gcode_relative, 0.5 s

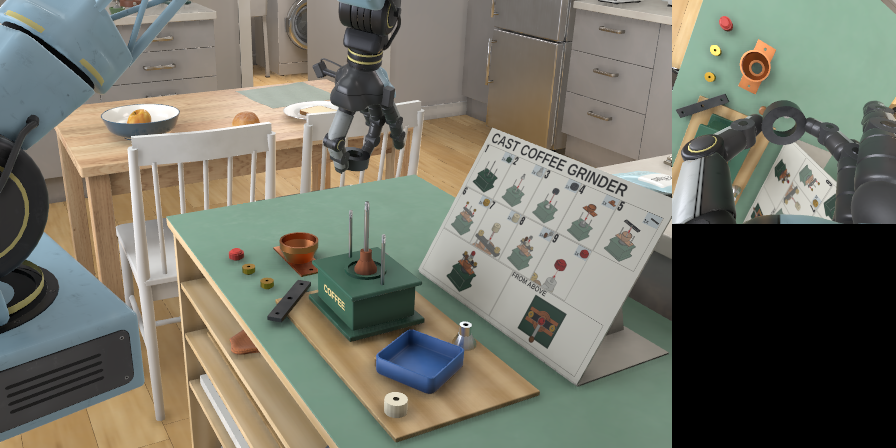R 805 322 1010, 8 21 -97, 97 21 12, 50, tips 0 -38 176, 30 107 171, 0 35 178, -30 100 175. Camera -69 -703 1445, 58 72 -39, 78 -63 0

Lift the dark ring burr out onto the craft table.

G91 G1 X15.6 Y27.1 Z-104.6 A-7.3 B0.6 C3.0 S35.0
